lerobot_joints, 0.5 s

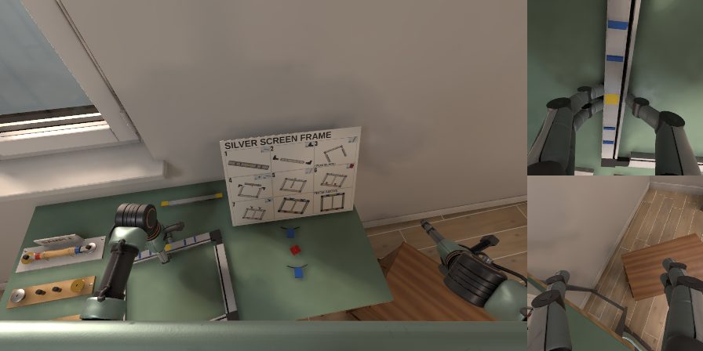R joints -47 60 126 -7 -64 -162, 336 -485 153, 50 -46 -73, -77 -63 -13, 126, tips 0 -75 146, 12 74 147, -12 74 147. L joints -8 12 97 12 -89 21, 372 303 17, 0 1 -100, -94 -33 -1, 26, tips 0 22 145, 12 -21 147, -12 -22 147. Torso joints 872. Base. Head 0 56. Camera 123 -1 801, 56 0 -83, 0 -100 0
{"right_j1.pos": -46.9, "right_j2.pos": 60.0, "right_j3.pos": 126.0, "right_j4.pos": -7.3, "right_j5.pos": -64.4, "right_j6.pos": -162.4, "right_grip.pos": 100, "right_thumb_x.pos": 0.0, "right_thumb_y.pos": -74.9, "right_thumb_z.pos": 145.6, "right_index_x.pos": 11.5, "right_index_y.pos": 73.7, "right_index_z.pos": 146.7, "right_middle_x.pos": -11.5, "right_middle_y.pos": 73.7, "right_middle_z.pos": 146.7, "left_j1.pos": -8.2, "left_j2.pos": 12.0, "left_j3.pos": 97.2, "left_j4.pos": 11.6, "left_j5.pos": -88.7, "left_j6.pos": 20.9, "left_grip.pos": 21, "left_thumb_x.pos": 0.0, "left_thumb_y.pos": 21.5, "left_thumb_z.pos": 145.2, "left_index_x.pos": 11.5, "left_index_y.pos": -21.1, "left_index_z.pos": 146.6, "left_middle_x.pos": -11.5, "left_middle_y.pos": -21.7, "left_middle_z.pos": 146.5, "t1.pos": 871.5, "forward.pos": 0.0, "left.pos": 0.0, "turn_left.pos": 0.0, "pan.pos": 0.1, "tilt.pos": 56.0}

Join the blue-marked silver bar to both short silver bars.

{"right_j1.pos": -46.9, "right_j2.pos": 60.0, "right_j3.pos": 126.0, "right_j4.pos": -7.3, "right_j5.pos": -64.5, "right_j6.pos": -162.4, "right_grip.pos": 100, "right_thumb_x.pos": 0.0, "right_thumb_y.pos": -74.9, "right_thumb_z.pos": 145.6, "right_index_x.pos": 11.5, "right_index_y.pos": 73.6, "right_index_z.pos": 146.8, "right_middle_x.pos": -11.5, "right_middle_y.pos": 73.6, "right_middle_z.pos": 146.8, "left_j1.pos": -9.2, "left_j2.pos": 12.0, "left_j3.pos": 98.0, "left_j4.pos": 11.5, "left_j5.pos": -88.9, "left_j6.pos": 22.0, "left_grip.pos": 9, "left_thumb_x.pos": 0.0, "left_thumb_y.pos": 8.0, "left_thumb_z.pos": 140.5, "left_index_x.pos": 11.5, "left_index_y.pos": -10.8, "left_index_z.pos": 143.5, "left_middle_x.pos": -11.5, "left_middle_y.pos": -10.2, "left_middle_z.pos": 142.8, "t1.pos": 871.3, "forward.pos": 0.0, "left.pos": -0.1, "turn_left.pos": 0.0, "pan.pos": 0.1, "tilt.pos": 56.0}
